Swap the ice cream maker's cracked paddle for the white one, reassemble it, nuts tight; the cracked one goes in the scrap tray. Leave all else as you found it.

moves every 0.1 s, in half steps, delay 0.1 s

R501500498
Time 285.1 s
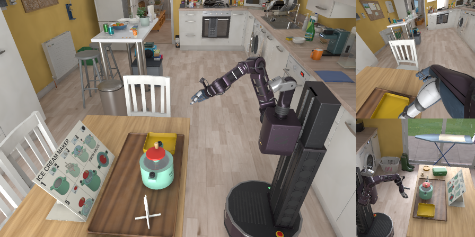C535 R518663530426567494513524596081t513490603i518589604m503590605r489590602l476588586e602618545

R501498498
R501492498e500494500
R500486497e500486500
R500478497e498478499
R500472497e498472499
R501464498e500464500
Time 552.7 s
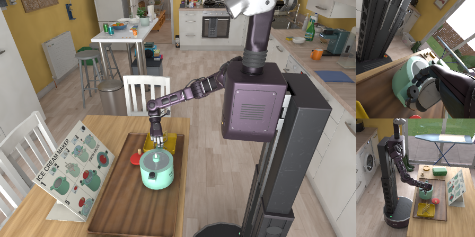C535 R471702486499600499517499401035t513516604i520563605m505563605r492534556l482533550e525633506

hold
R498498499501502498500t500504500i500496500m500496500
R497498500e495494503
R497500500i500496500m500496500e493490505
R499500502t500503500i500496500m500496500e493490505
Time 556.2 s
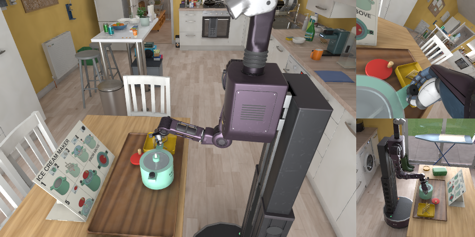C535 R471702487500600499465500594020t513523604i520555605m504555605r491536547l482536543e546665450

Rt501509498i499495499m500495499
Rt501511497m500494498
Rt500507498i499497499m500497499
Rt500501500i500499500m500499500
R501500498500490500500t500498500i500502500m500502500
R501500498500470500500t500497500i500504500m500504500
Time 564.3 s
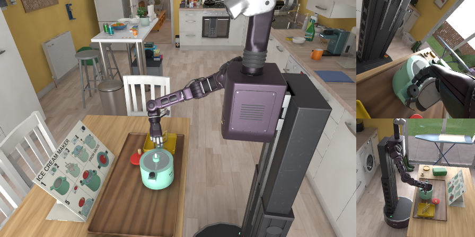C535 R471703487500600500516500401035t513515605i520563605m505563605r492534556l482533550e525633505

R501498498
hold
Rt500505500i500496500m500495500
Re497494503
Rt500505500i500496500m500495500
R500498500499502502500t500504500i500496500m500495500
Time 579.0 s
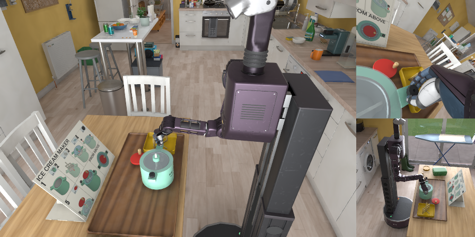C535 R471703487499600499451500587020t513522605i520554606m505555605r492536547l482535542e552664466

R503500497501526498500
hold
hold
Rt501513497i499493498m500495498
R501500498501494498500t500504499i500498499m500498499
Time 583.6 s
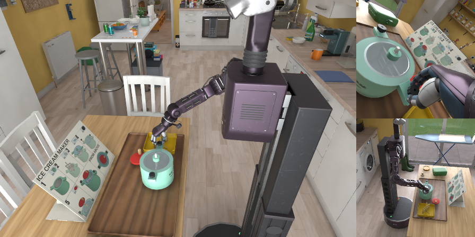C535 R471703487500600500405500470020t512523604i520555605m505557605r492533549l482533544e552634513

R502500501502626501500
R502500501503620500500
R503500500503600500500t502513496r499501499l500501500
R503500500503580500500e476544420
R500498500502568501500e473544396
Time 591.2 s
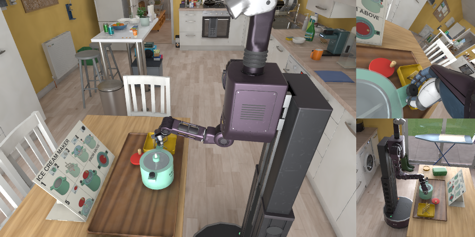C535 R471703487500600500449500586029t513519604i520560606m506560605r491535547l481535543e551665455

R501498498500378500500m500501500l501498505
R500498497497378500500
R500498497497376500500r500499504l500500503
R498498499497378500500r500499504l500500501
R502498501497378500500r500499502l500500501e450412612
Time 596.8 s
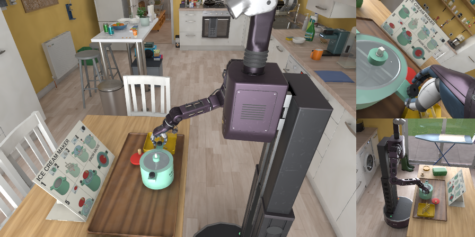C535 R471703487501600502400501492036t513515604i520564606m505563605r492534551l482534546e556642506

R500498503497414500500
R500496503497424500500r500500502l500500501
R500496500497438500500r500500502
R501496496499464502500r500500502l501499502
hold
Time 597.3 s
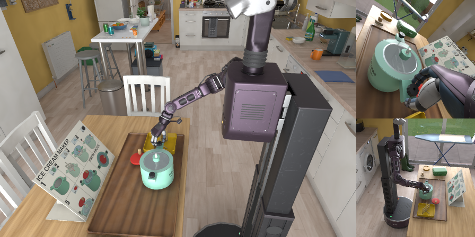C535 R471703487500600501429501429036t513515604i520563605m505563605r492534554l481534549e545630514

hold
hold
Rt499505500i500495500m500495500
R498500499498502499500
Ri500495500m500495500
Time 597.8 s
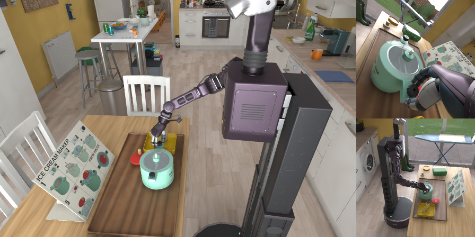C535 R471703487500600501433500426034t513516604i520562605m505562605r492534555l482533550e544631514

R500500497t500504500i500494500m500495500
Rt500504500i500495500m500495500
R501500496500502500500t500504500i500499500m500495500
Rt501502499i499497499m500499499
R501500498500504500500t501508498i499495498m500497498r500500499l500500498
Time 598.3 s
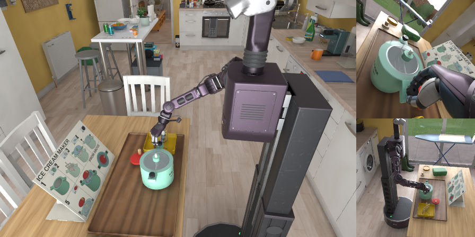C535 R471703487500600500432500426023t512521605i521556606m505556606r492534555l482533550e544631514

R501500498500518500500t502511497i499494498m500496498r500500497
R501500498501538498500
R503500497501562498500m500495499l501500498e534512497
R501500496500580500500t503510498m499494498r500500498e556544474
R500500497499580502500t504510498i499495499r500500498l501500498
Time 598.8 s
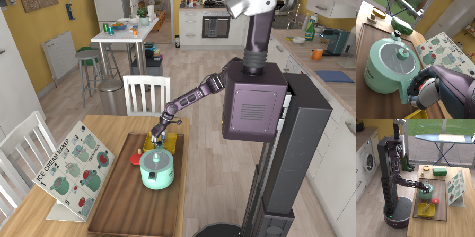C535 R471703487501600500417501444021t511522604i520555605m506556605r492534553l482533548e547631514

R499500502502568501500t504511497m499493497r500500498l500500498
R499500502503544500500t505513497i499495499m500492497r500500498l500500498
Rm500491497r500500498l500500498
Rr500500498
R500500503l500501499
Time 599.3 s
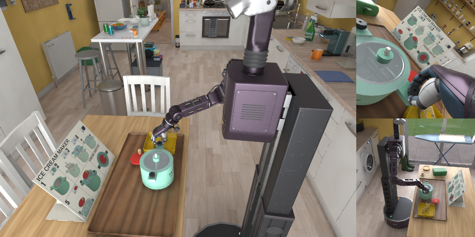C535 R471703486500600500401500489020t510523604i520553605m506557605r492534550l482533545e556641507

Rt506513497r499501499l500501499
R500500503500506500500
R499500502500524500500
R499500502500542500500
R502500501501550498500t506513496r500501499l500501499
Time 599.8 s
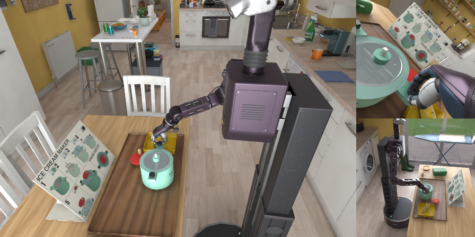C535 R471703487500600499400500498020t511523604i521554605m506557605r491534548l482534544e557642505

R502500501503546500500
R500500503503530500500
R500500503t507513497m498490496r500501499
hold
hold
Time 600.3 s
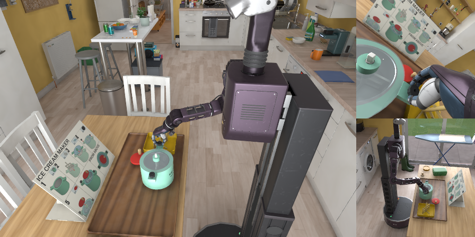C535 R471703486500600500403500524020t510523604i521553605m506557606r492536547l482535543e559650497

R502500501500500500500t505509498i499497499m500493498
Rt501502500i499499500m501499500
Rt500498500i500501500m501502500
Rt500496500i500503500m500504500
R500500500t500494500i500508500m500506500r500499501l500500501
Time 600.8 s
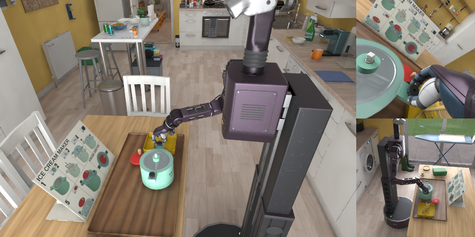C535 R471703487500600500403500524023t510521604i522555605m506559606r492536547l482535543e559650497

R500498500t501494500i499509500m500505500l500499503
R500482497i498507500r500499505
R498464496t502498500i499503500r500499504l501498504
R491452498497502500500i499500500l500500503
R481450505493508502500i500499500m499500500r500498503
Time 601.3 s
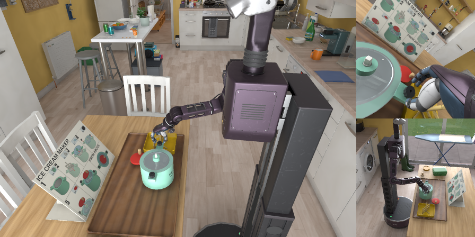C535 R471699487500600500403500524037t512515604i520565605m506564606r492534551l482533547e559649498

R456470518486518507500r500499503l500500501
R431494529478526510500r500500502l500500501
R416516534474532512500r500501502l501499502
R411528535473534514500
R418540533473534514500
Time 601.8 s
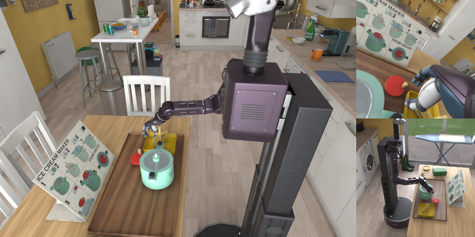C535 R457695493492598485409499542036t512515604i520564605m505564606r492533555l482533549e551650497

R429550529477530512500
R445560522483524511500
R459566515488518508500
R475564508493512505500
R486558504497506503500
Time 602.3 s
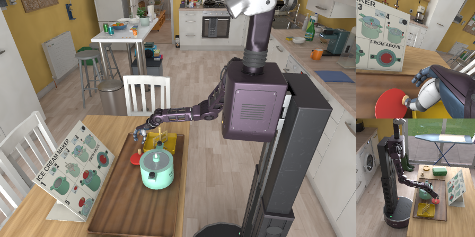C535 R441709499479593471420501560036t512515604i520564605m505564606r492534555l482533550e535653488

R496546502
R500532500502502501500
R501516498
hold
hold
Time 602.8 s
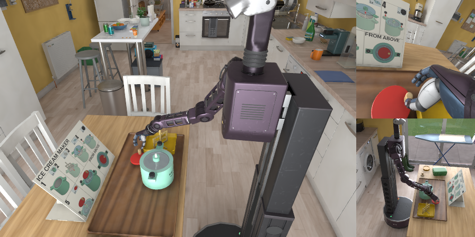C535 R440718499477593471422500562036t512515604i520564605m505564606r492534555l482533550e529653484

hold
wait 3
R501512498
R500524497499500502500
R500532497
R500534497
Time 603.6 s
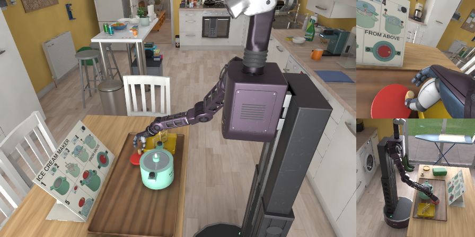C535 R440721499477593470422500562036t512515604i520564605m505564606r492534555l482533550e528652483

R501528498
R501520498
hold
hold
hold
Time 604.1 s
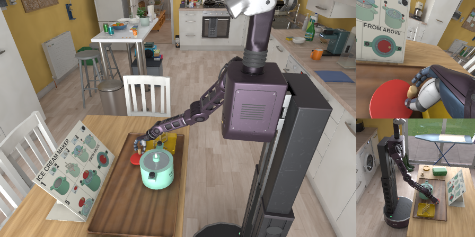C535 R440727499476593470422500562036t512515604i520564605m505564606r492534555l482533550e523651481

Rt500505500i500495500m500494500
hold
Ri500495500m500494499
Rt500504500i500495500m500494499
Ri500495500m500495500
Rt500504500i500494500m500496500
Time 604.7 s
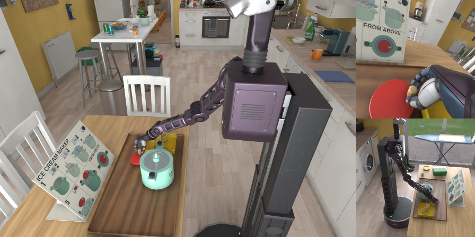C535 R440727499477593470422500562023t513521604i520557605m505556605r492534555l482533550e523651481

Rt500504500i500494500m500495500
Rt500504500i500494500m500495500
Rt500504500i500494500m500495500
Rt500503499i499498499m500499499
Rt501508497i499497498m500498498r500500499l500500499
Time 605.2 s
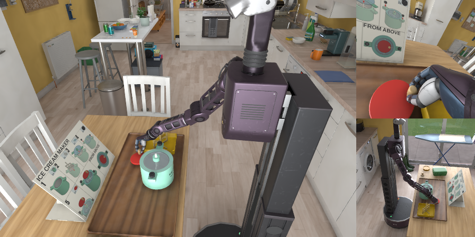C535 R440726499476593470422500562014t513523605i521550606m505550606r492534555l482533550e523651481

Rt501513496i499495497m500496497r500500497l500500498
R501496496t501513496i499494498
R500478497t501512497i499493498m500495498l501500498
R501456498r500500498l501501498
R504428498r500500498
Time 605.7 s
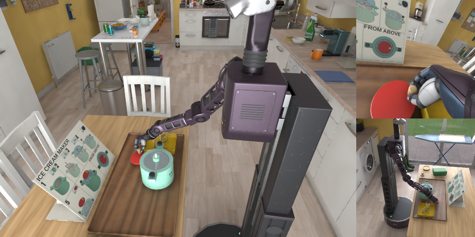C535 R439724499477593470422500562013t512525604i520550605m505551605r492534552l482533547e524651482

R507408495r500500498l500500498
R512396489
R518396479i498494498r500500498l500500498
R530402468
R538408458
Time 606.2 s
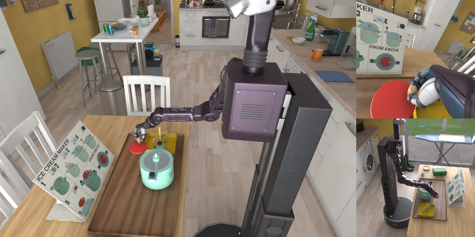C535 R442701497476593471422500563013t512525604i520550605m505551605r492533549l482533545e537654486

R549418448498498499500t502512497r500501499l500501499e551504514
R557426438e552504510
R566434430
R569442425
R571448421r499501499l500501499
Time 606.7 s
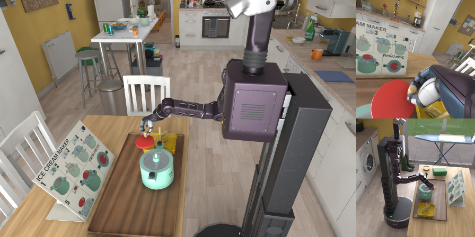C535 R456682483476593471422500562013t512525604i520550605m505551605r492534548l482534544e550655488

R567458426
R553482443
R535508462
R517524477498498499500
R506526487
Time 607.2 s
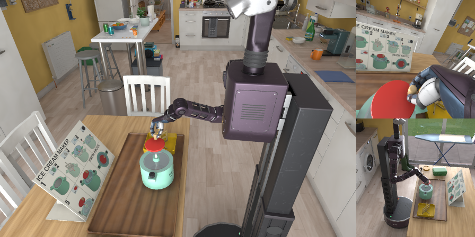C535 R469677470477593471422500562013t512525604i520550605m505551605r491535547l482535543e560658483

R501518496500498500500
R500508497
hold
hold
hold
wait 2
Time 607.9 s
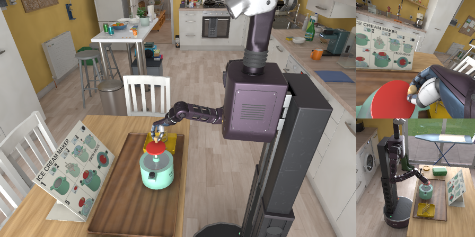C535 R470680469477593470421500561013t512525604i520550605m505551605r491535547l482535543e562659482

hold
hold
R498500499
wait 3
R497508497496496502500
R494516498493494502500
R494520500490492502500
R496514499493494502500
R498514499
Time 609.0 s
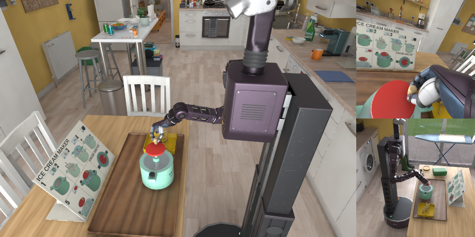C535 R469683469477591466419502559013t512525604i520550605m505551605r491535547l482535543e563658483

R500514497
R500514497
R500514497
R500514497
R501516498
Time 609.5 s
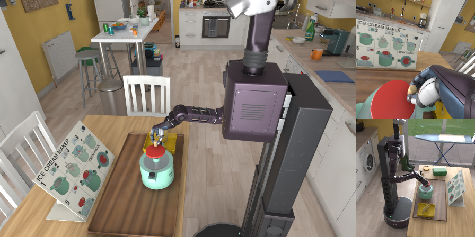C535 R468686469477590464418502557013t512525604i520550605m505551605r491535547l482535543e564658483

R500514497
R498512499
R498508499
hold
hold
